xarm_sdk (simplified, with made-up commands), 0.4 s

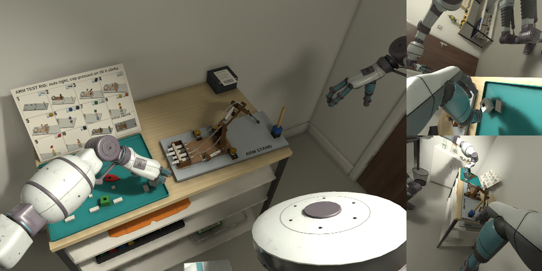R 805 -450 222, 0 1 -100, 9 100 1, 119, tips 21 -14 152, 30 130 154, 6 130 155. L 620 326 72, 43 -16 -89, 34 94 0, 42, tips 21 -27 153, 33 -89 155, 9 -89 154. Base. Camera -36 240 1015, 66 -9 -75, -10 -99 4
right.set_servo_cartesian([804.5, -449.5, 222.2, 179.6, 0.1, 174.9])
right.set_gripper_position(850)
right.move_thumb(21.3, -13.6, 151.9)
right.move_index(29.9, 129.6, 153.6)
right.move_middle(5.8, 130.3, 154.5)
left.set_servo_cartesian([619.8, 326.1, 71.8, -179.8, 27.2, 160.5])
left.set_gripper_position(299)
left.move_thumb(21.3, -26.8, 153.4)
left.move_index(33.4, -89.1, 154.7)
left.move_middle(9.1, -89.1, 154.5)
base.move(0.0, 0.0, 0.0)

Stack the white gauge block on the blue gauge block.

right.set_servo_cartesian([804.6, -449.3, 222.2, 179.6, 0.1, 174.9])
right.move_thumb(21.2, -13.5, 151.9)
right.move_index(30.0, 129.5, 153.6)
right.move_middle(5.7, 130.2, 154.5)
left.set_servo_cartesian([620.9, 326.4, 41.3, -179.8, 27.2, 160.5])
left.set_gripper_position(301)
left.move_thumb(21.4, -26.6, 153.4)
left.move_middle(9.1, -89.2, 154.4)
